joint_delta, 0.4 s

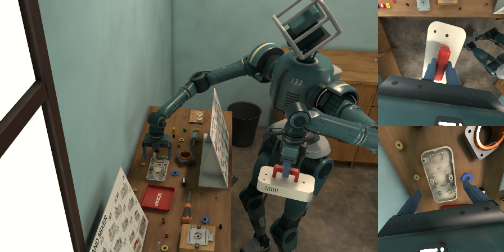R joints 65 30 -78 53 -107 77 -34, 579 -280 86, 0 -1 -100, -83 56 0, 103. L joints 120 66 -98 96 -76 108 -17, 430 377 438, 0 0 -100, -74 -67 0, 23. Torso joints 477. Base. Camera 1198 1067 1275, -42 -71 -56, -87 49 2

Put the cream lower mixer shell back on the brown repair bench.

R486480496465496482497500 L500500500500500501500490
